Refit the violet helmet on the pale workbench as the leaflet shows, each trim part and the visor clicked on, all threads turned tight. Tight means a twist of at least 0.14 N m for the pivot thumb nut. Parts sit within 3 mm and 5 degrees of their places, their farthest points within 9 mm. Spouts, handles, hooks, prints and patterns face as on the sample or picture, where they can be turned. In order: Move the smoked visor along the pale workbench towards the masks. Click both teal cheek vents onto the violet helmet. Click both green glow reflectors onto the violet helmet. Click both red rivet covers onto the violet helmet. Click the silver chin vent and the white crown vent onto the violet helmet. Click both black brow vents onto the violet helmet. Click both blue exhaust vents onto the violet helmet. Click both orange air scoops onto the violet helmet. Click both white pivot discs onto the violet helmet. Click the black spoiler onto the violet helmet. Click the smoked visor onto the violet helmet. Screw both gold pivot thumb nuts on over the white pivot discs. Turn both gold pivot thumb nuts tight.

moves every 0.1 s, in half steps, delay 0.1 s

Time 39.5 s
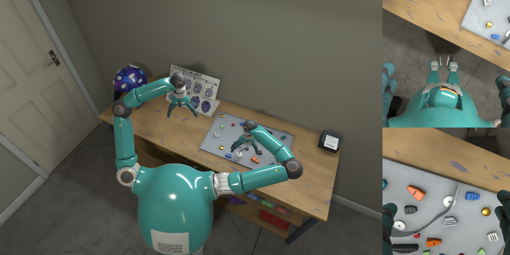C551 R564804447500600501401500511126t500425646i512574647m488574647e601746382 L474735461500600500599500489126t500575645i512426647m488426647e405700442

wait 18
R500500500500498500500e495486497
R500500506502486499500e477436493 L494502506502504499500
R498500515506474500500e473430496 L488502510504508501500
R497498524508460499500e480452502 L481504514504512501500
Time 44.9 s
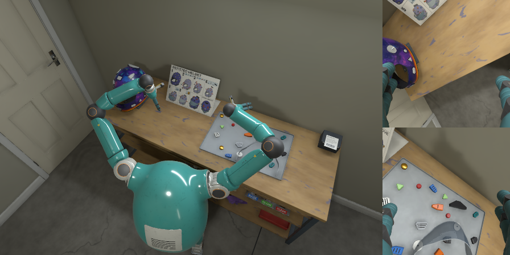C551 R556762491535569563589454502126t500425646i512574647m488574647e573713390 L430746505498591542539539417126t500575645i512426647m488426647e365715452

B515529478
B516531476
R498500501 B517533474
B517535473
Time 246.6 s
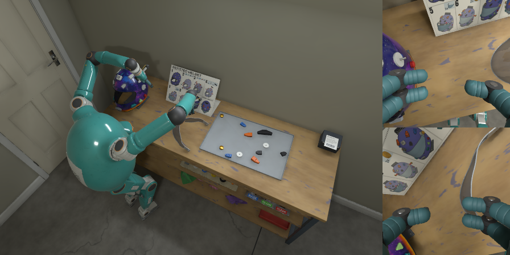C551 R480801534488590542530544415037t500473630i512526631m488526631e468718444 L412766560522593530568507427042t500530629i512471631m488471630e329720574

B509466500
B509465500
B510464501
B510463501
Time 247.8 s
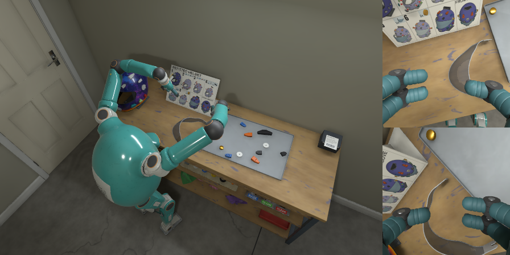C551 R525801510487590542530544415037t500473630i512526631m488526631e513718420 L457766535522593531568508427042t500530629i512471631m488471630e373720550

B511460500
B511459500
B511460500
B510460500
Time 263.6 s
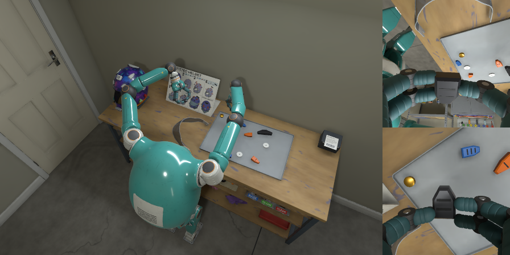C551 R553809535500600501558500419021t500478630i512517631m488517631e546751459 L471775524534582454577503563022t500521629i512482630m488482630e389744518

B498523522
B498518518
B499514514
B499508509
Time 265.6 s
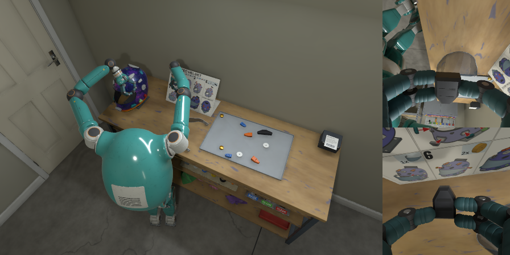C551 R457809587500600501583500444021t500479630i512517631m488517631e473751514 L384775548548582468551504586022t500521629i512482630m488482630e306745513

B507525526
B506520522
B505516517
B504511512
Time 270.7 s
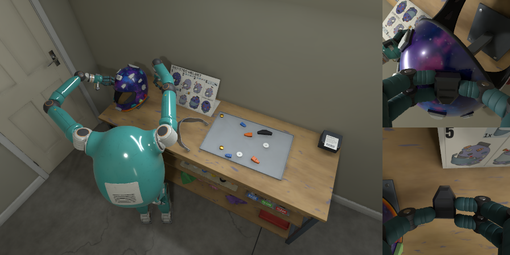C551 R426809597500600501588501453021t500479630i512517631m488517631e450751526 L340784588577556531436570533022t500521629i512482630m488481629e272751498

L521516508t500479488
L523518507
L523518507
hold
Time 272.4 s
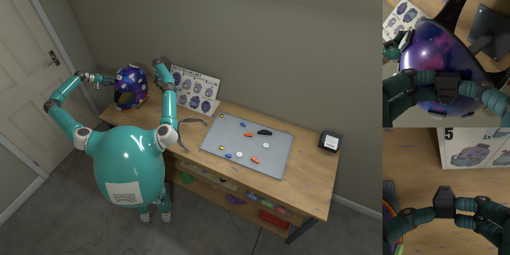C551 R426809597500600501588501453021t500479630i512517631m488517631e450751526 L340784588577556530437570534022t500521629i512482630m488482630e272751498

Lt500502500i500499500m500499500
Lt500503500i500497500m500497500
Lt500503500i500496500m500496500
hold
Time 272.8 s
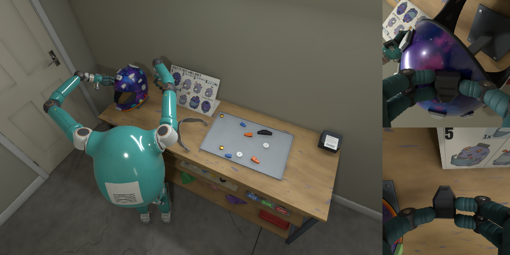C551 R426809597500600501588501453021t500479630i512517631m488517631e450751526 L339784588577556530436570533027t500524630i512479631m488479631e272751498

L500500500t500502500
hold
hold
Lt500499500
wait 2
R492496496504502501500 L497498499
R479486486511504503500 L495496497
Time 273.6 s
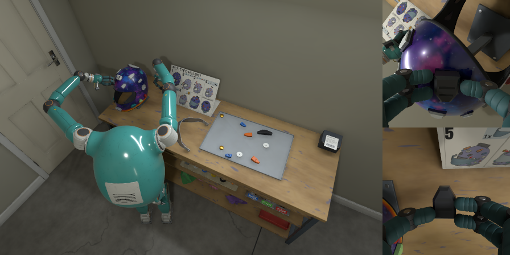C551 R426809597500600501588501453021t500479630i512517631m488517631e450751526 L339784588577556530436570533031t500525630i512477631m488477631e272751498

R464476474518504505500 L492494496
R449470464525506505500 L490492495
R439466459527508506500 L486492494
R428462451532508509500 L484490495
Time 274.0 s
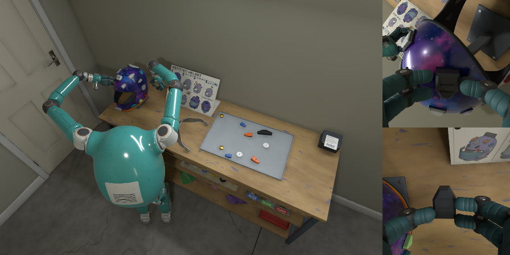C551 R418805593498599514586509450021t500479630i512517631m488517631e463743524 L338782587577556530436570533031t500525630i512477631m488477631e271750497

R418458446537510511500 L481488493
R412454442538510513500 L481486493
R412456442538510515500 L481486491
R412458446540510515500 L481488491
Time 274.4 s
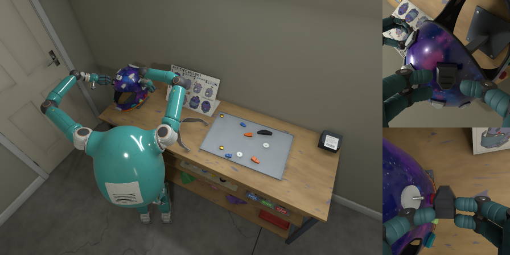C551 R401795582492591541581529450021t500479630i512517631m488517631e468731519 L334780586577556530436570533031t500525630i512477631m488477631e270749495

R410458449540510515500 L481488493
R407458452539510517500 L481486493
R408460456540508519500 L481486493
R413464463539508517500e422484498 L483488493
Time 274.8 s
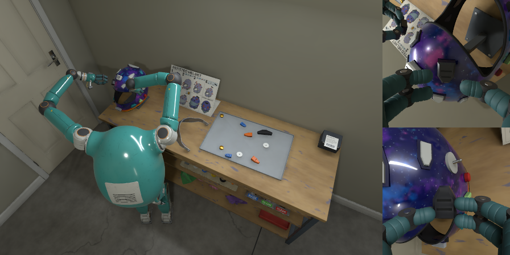C551 R383786573487576564575550456021t500479630i512517631m488517631e459723517 L330777584577556530436570533031t500525630i512477631m488477631e268748493

R419472471535506516500e417492497 L486490494
R438484488527504512500e435504500 L488492495
R457494503518504509500e452510501 L491492497
R477500507
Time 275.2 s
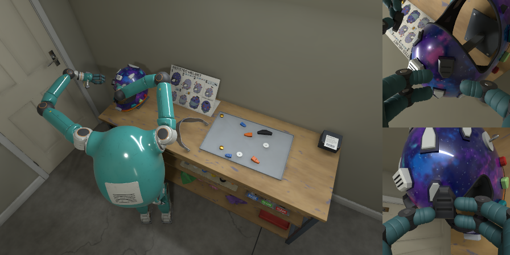C551 R363778566482552584565570470021t500479630i512517631m488517631e443722517 L326774582577556530437570534031t500525630i512477631m488477631e267748491

R493502504503500501500
hold
hold
L500498500
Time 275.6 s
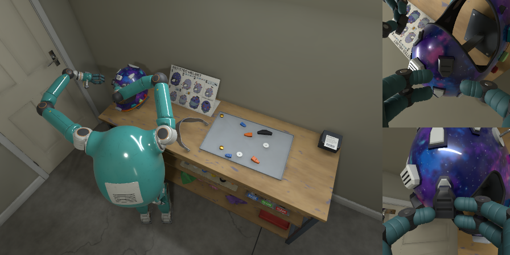C551 R361778567482548586563572472021t500479630i512517631m488517631e440723517 L326774582577556530436570533031t500525630i512477631m488477631e267747491

hold
R502500499
hold
hold
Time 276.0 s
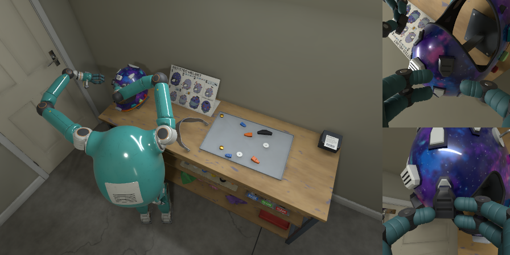C551 R361778567482548586563572473021t500479630i512517631m488517631e440723517 L326774582577556530436570533031t500525630i512477631m488477631e267747491

hold
R501500510
R500502519
R499506523
R496510522
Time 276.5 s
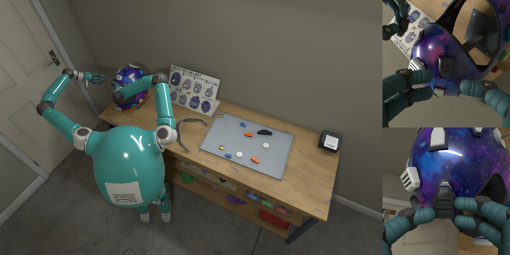C551 R361778569482548586563573472021t500479630i512517631m488517631e441723517 L326774582577556530436570533031t500525630i512477631m488477631e267747491

R495512518498500501500
R497510516
R497506511
R498506507
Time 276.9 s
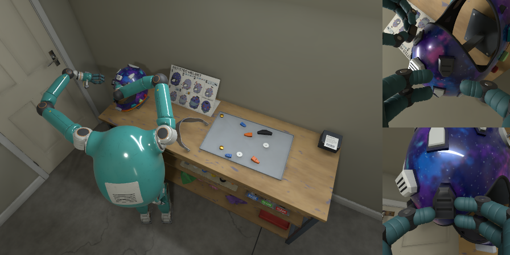C551 R360781573482549586563572472021t500479630i512517631m488517631e440726518 L326774582577556530436570533031t500525630i512477631m488477631e267747491

R497506505
R500504506
R500502506
R499502504
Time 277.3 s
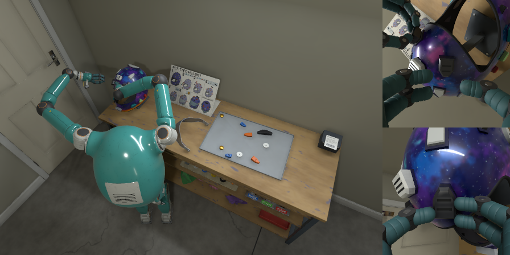C551 R360782575482549585563572472021t500479630i512517631m488517631e440727519 L326774582577556530436570533031t500525630i512477631m488477631e267747491

hold
hold
R500504506t500518487i500486494m500486494
R499506511t500523482i500482490m500481490
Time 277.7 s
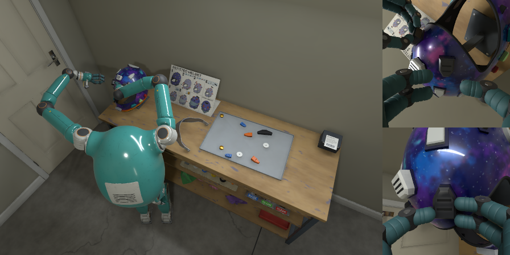C551 R360782575482549586563572472021t500479630i512517631m488517631e440727519 L326774582577556530436570533031t500525630i512477631m488477631e267747491

R498510515i500481490
R498512520t500524482
R496514522
R497516524t500523486i500480489m500479488
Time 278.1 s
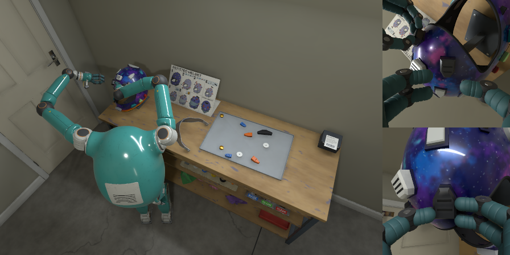C551 R359782575482548586563573472022t500479629i512518631m488517631e439728519 L326774581577556530436569534031t500525630i512477631m488477631e267747491

R495516525t500523485
R496516527
hold
hold
R498512520
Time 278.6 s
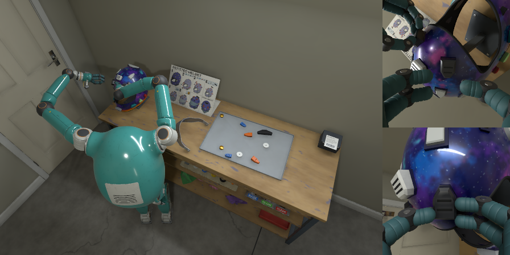C551 R359782575482548586563573472022t500479629i512518630m488517631e439728519 L326774581577556530436569534031t500525630i512477631m488477631e267747491

R500506513
R500502506
R501500502
R502498499
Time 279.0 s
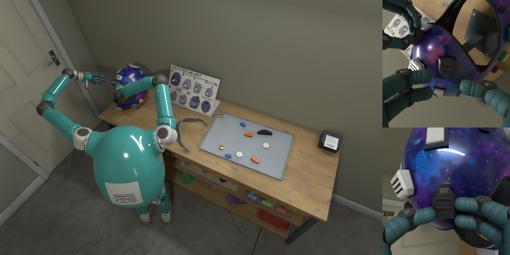C551 R360782575482549585563573472022t500479629i512518631m488517631e440728519 L326774582577556530436570533031t500525630i512477631m488477631e267747491

R501496497
hold
R501494497e494490495
hold
hold
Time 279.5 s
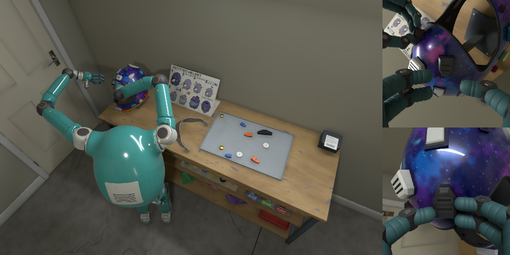C551 R360782575482549585563572472021t500479630i512517632m488517632e440727519 L326774582577556530436570533031t500525630i512477631m488477631e267747491

hold
Ri500479487m500479487
Rt500518489i500484491m500483491
Rt500507497i500494498m500494498
Rt500499500i500501500m500501500
R501496497t500498500i500502500m500502500
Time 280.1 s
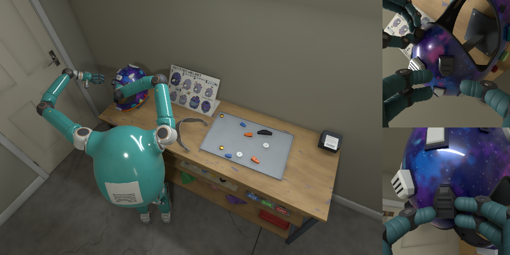C551 R360782575482549585563572472021t500479631i512518632m488517632e439727519 L326774582577556530436570533031t500525630i512477631m488477631e267747491

R501498497t500496500i500504500m500504500
Rt500495500i500504500m500503500
Rt500497499m500503499
Rt500500499i500501499m500501499
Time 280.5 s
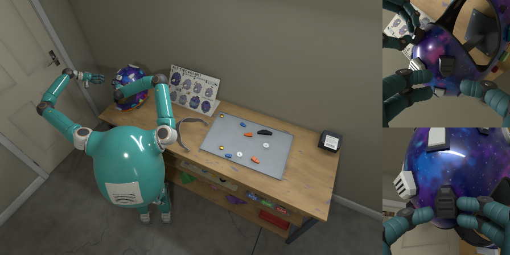C551 R360781575482548586563573472028t500476631i512521632m488521632e440726519 L326774582577556530436570533031t500525630i512477631m488477631e267747491

Rt500502500
Rt500502500
R501500497t500502500m500500499 L500498500
R513490489499500498500 L497492497501502504500
R530482482497502497500 L493484492502502508500
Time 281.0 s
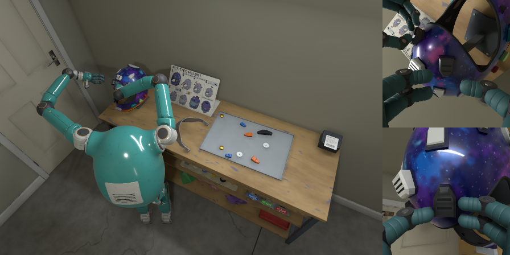C551 R360781574482549585563572472028t500477630i512522631m488522631e440726519 L326774582577556530436569534031t500525630i512477631m488477631e267747491

R559480488489504493500 L488476487505504509500
R584484499484506488500 L486470483506506513500
R599490507481506487500e573474485 L486464483505508515500
R606496511481506487500e579480484 L484464482503508516500
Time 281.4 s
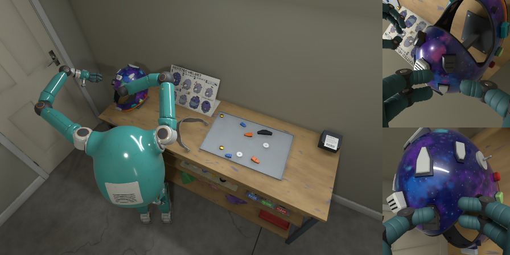C551 R375778572488557581567565464027t500477630i512522631m488522631e450721517 L323768579573561529432562539031t500525630i512477631m488477631e267744489

R606502511479504488500e578486482 L482464483505508515500
R607506508477502486500 L481464481505508517500
R604504503477500488500 L483458480505508517500
R604510498476500491500 L484464482503508516500
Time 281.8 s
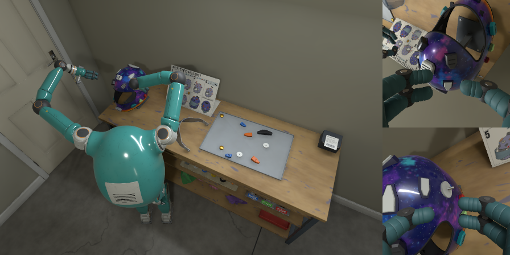C551 R398778574496570572571552453027t500477630i512522631m488522631e468718513 L319760575567569528428552545031t500525630i512477631m488477631e267740488

R597512496479498492500e573504473 L484466484502508514500
R584510494481496493500e562502472 L487470485502508512500
R565508494484496495500e547502475 L490476488503506510500e504490501
R548512493488498495500 L491490492502504508500e501496502
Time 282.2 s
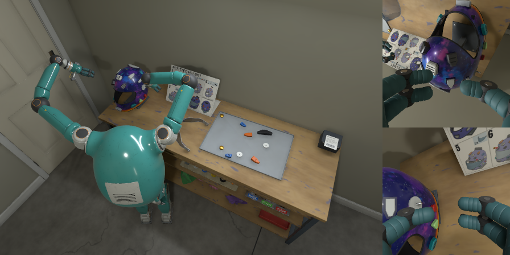C551 R419780572499580560575541448027t500477630i512522631m488522631e484719507 L316753572561575526425544550031t500525630i512477631m488477631e268735487

R524504497 L494492495e500496500
R506494500498500501500 L499492498501502502500e500494500
R500502500 Le504500505
R498500501500500500500
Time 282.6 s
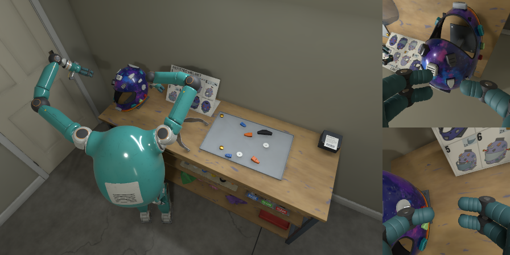C551 R423782571499582557575538446027t500477630i512522631m488522631e489719504 L315752571559576525425541552031t500525630i512477631m488477631e268734487

B500499499
B499497493
R502500499 B498492482
B497486469
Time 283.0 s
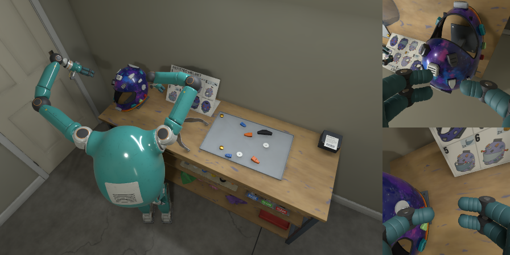C551 R426781571500582557575538445027t500477630i512522631m488522631e489719503 L317752572560576524426541553031t500525630i512477631m488477631e270734488

L504498501500500500500 B496480457
B495475446
B493472437
B492470431
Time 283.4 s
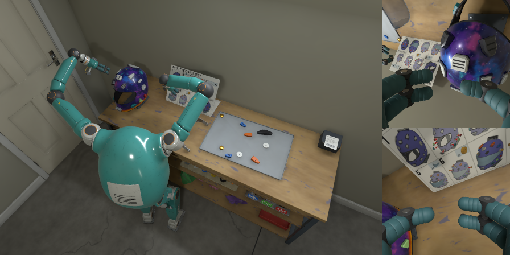C551 R455782563508582556566538435027t500477630i512522631m488522631e506719489 L347752579563576515434542563031t500525630i512477631m488477631e286734501

B492468427
B492467425
L502500499 B492467426
B492468428
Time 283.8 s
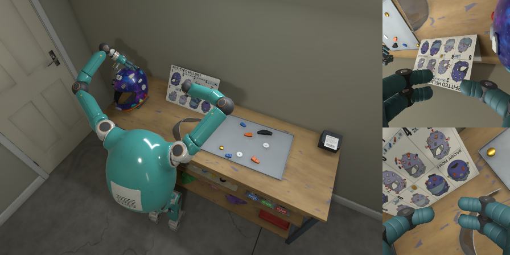C551 R496782541520582553550538422027t500477630i512522631m488522631e529719458 L395752581565576501450542576031t500525630i512477631m488477631e317734518

B493470433
B493473440
B494478449
B496483461
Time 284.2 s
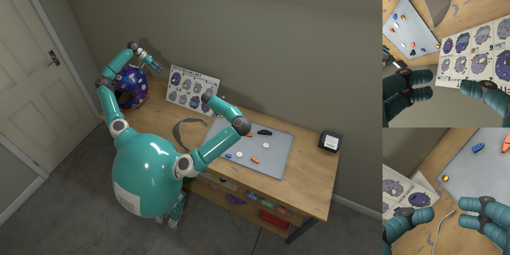C551 R526782517529582549536538415027t500477630i512522631m488522631e545719425 L433751574564576489464541584031t500525630i512477631m488477631e350734528

B498488473
B499494486
B500497493
B503495489
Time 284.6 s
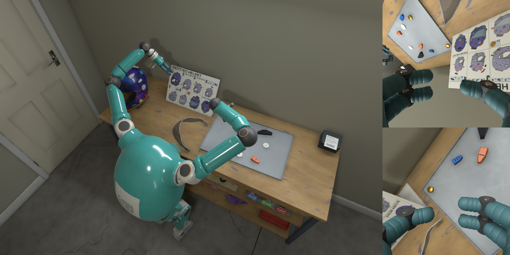C551 R539782503533582546528538412027t500477630i512522631m488522631e550719410 L452751568562577484472541587031t500525630i512477631m488477631e364734530

B505491476
B507485463
B509480451
B511475441
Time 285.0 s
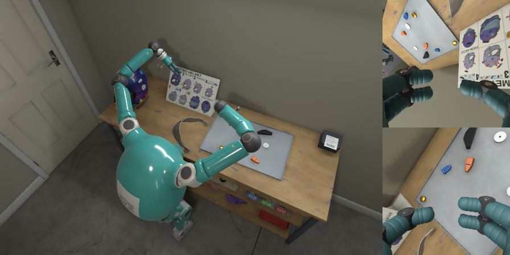C551 R548781496537582543522538410027t500477630i512522631m488522631e553719402 L465752566562576480478542588031t500525630i512477631m488477631e376734533

B512473434
B513471429
B513469426
B513468425
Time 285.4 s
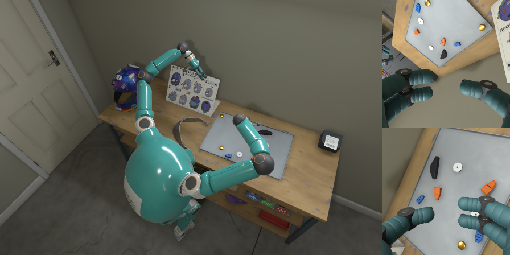C551 R578782463545582534501538407027t500477630i512522631m488522631e561719374 L513752550555576466498542591031t500525630i512477631m488477631e413734538

B513469426
B512472429
B511474435
B510477444
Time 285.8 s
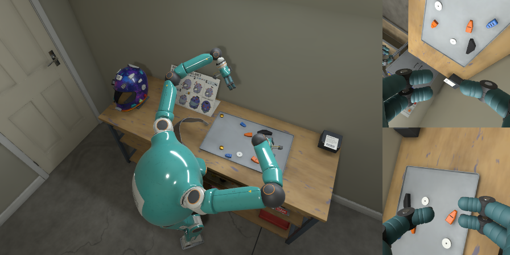C551 R600782424552582524481538410027t500477630i512522631m488522631e563719341 L556752523546576455518541589031t500525630i512477631m488477631e456734534

B509481454
B507486464
B505491476
B502496489
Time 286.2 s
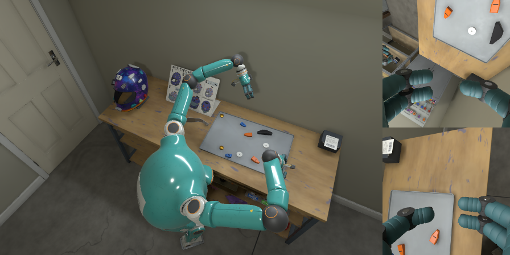C551 R608782399554582517469538413027t500477630i512522631m488522631e561719319 L578752503540577449530541586031t500525630i512477631m488477631e483734526

hold
hold
hold
hold
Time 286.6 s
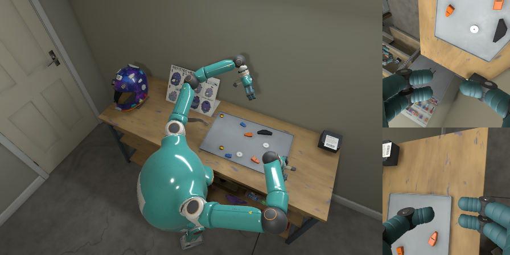C551 R608781398555582516468538413027t500477630i512522631m488522631e560719317 L579751502540576449531541586031t500525630i512477631m488477631e486734525

hold
hold
hold
R500508500e509518495 L503508501
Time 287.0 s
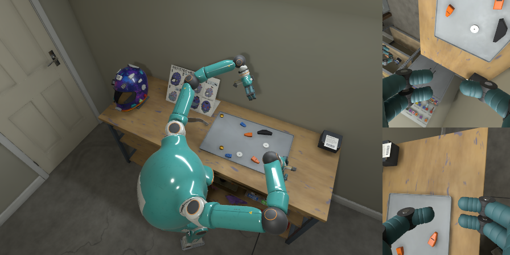C551 R608782397555582516468538413027t500477630i512522631m488522631e560719317 L579752502540576449531541586031t500525630i512477631m488477631e486734525

R503528501499500503500e532568490 L504528501499500503500e513536508
R504548501499500504500e550614486 L507548502499500504500e522572516
R504554499e551634488 L505554503e520586517
R502532499e541622491 L498532501e511574515
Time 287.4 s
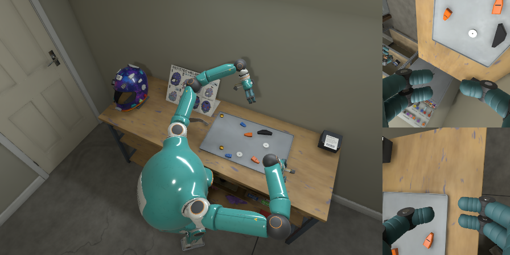C551 R608789397552584515467536413027t500477630i512522631m488522631e567734315 L580759502538577449530543586031t500525630i512477631m488477631e489743526

R495526497499500496500e535612499 L493526498501500497500e510568512
R497506499501500496500e525586505 L493506498501500496500e509548508
R498496501501500497500e514554506 L495496497e509524501
Re506520505 Le502504499
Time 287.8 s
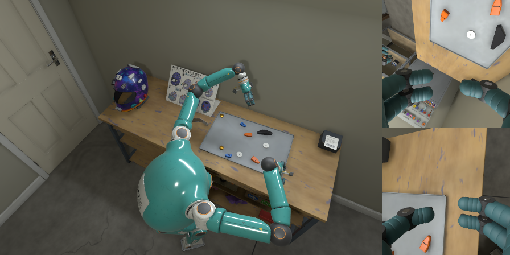C551 R608795397554583515468537413027t500477630i512522631m488522631e574758314 L579764502539577449530542586031t500525630i512477631m488477631e492757529

L500500500500500500500
hold
hold
R489512518499500503500t500496500i500503500m500503500 L502520506504504501500t500501500i500498500m500498500
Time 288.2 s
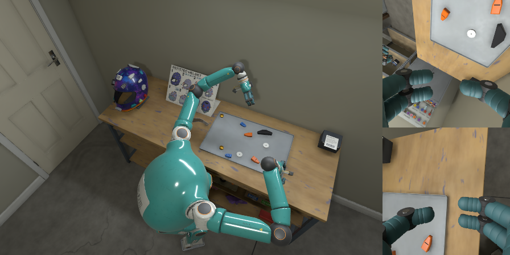C551 R608793397554582516468538413027t500477630i512522631m488522631e575760315 L579763502540576449530541586031t500525630i512477631m488477631e492757529

R476522537496498508500 L502540512511508503500
R460534561493496513500m500503500 L504562520518510505500
R449544577493496517500 L506576525523512505500t500501500
R441548586491496519500 L505584528525516505500
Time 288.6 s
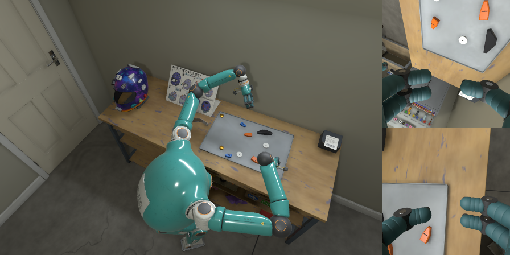C551 R601799407548587514467532411034t500474630i512524631m488524631e577761323 L580773505535582455535533588033t500525630i512475631m488475631e492759529

R438548589491496519500 L503588530525518507500
R436550589491496519500 L504590532526518509500
R436550589494494521500 L505590534526520509500
R434548590494494521500 L503588537526520509500
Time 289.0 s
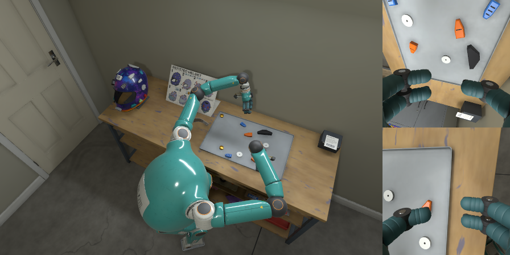C551 R589809424536593510466523409034t500474630i512524631m488525631e580766346 L580790511526590465544521587034t500526630i512475631m488475631e494763529

R434548590494494521500 L501588535526520511500
R434548590494494521500 L501586537524520511500
R434548590493494519500 L501586537523520512500
R432548591493494519500 L501588537523520512500
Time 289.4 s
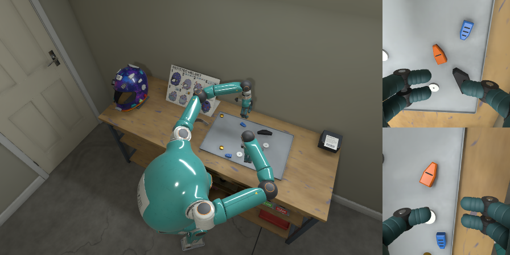C551 R573821446519598505467511406034t500474630i512524631m488525631e576772367 L580812521513597482558507581034t500526630i512475631m488475631e498768528

R433548588494496521500 L501588537523520512500
R441550579495496518500 L500580534521518512500
R450548568497496516500 L500572525516516512500
R464544547499496511500 L499558517511510507500
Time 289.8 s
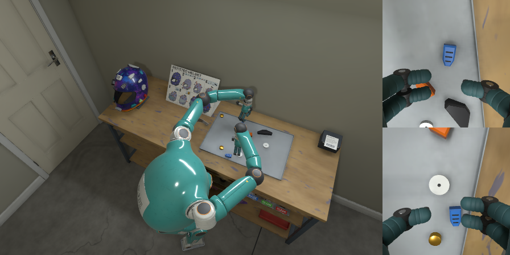C551 R560830463506600501469503405034t500474630i512524631m488525631e564777388 L580829528504600495568501573034t500526630i512475631m488475631e503774527

R478538530500498506500 L499542511507506502500
R490520514 L501520504
R497506503
hold
